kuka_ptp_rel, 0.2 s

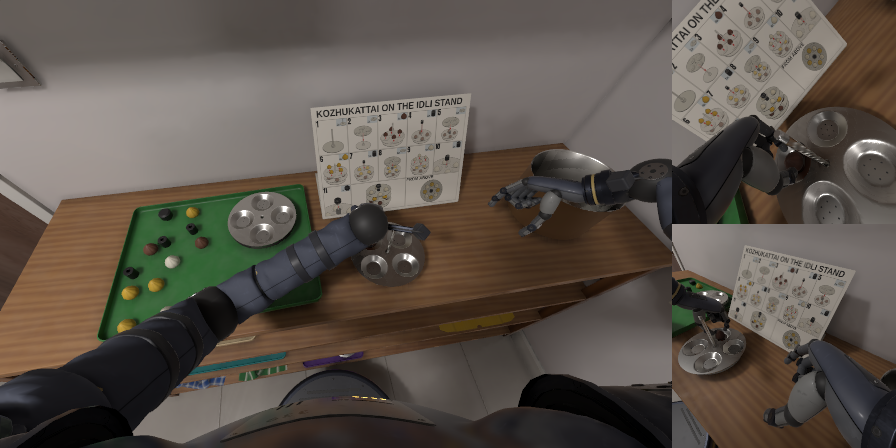R joints 4 70 -5 87 112 -66 -23, 463 -419 152, -19 46 -87, 92 38 0, 52, tips 15 1 124, 15 92 125, 6 44 74, -10 40 66, -22 39 60. L joints 36 -1 -63 90 2 -83 52, 491 -117 55, 1 0 -100, -97 23 -1, 16, tips 15 -26 124, 15 -67 125, 7 -45 65, -10 -42 57, -22 -41 52. Torso joints 802. Base. Head -3 55. Camera 122 -5 642, 57 -3 -82, -6 -100 0

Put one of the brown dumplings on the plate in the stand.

R: PTP_REL {A1 -0.06, A2 0.05, A3 0.03, A4 0.12, A5 -0.01, A6 0.06, A7 0.09}
R: GRIP(51.9)
L: PTP_REL {A1 0.23, A2 1.34, A3 1.03, A4 2.93, A5 0.93, A6 -1.88, A7 -0.90}
L: GRIP(26.6)
L: SET_thumb({thumb_x -0.1, thumb_y 6.9, thumb_z -0.1})
L: SET_index({index_x 0.0, index_y -6.7, index_z -0.1})
L: SET_middle({middle_x 0.0, middle_y 1.1, middle_z 3.5})
L: SET_ring({ring_x 0.1, ring_y 0.2, ring_z 2.6})
L: SET_little({little_x -0.3, little_y 0.0, little_z 2.0})
